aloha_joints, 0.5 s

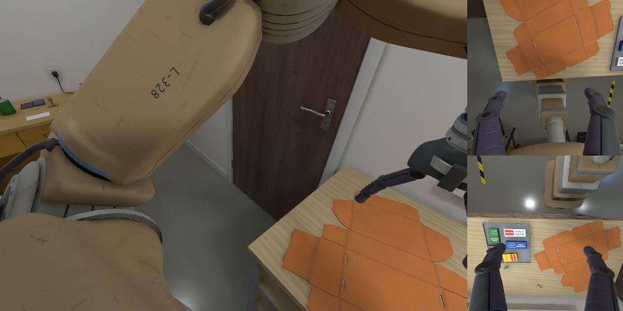R joints 139 31 -108 112 -84 41 77, 336 -232 1161, 0 0 -100, 0 100 0, 126, tips 0 -74 146, 0 74 147. L joints 139 -12 -129 73 -55 59 -93, 408 48 1151, 0 0 -100, 0 -100 0, 126, tips 0 75 146, 0 -74 147. Torso joints 546. Base. Head 52 37. Camera 74 71 1429, 50 63 -60, 78 -62 0
[2.433, -0.211, -2.246, 1.268, -0.961, 1.035, -1.628, 1.00, 0.000, 0.075, 0.146, 0.000, -0.074, 0.147, 2.418, 0.539, -1.877, 1.946, -1.459, 0.708, 1.336, 1.00, 0.000, -0.074, 0.146, 0.000, 0.074, 0.147, 0.546, 0.000, 0.000, 0.000, 0.899, 0.640]

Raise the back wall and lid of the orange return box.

[2.433, -0.213, -2.247, 1.266, -0.961, 1.036, -1.627, 1.00, 0.000, 0.075, 0.146, 0.000, -0.074, 0.147, 2.419, 0.542, -1.877, 1.948, -1.459, 0.707, 1.336, 1.00, 0.000, -0.074, 0.146, 0.000, 0.074, 0.147, 0.546, 0.005, 0.034, 0.019, 0.899, 0.640]
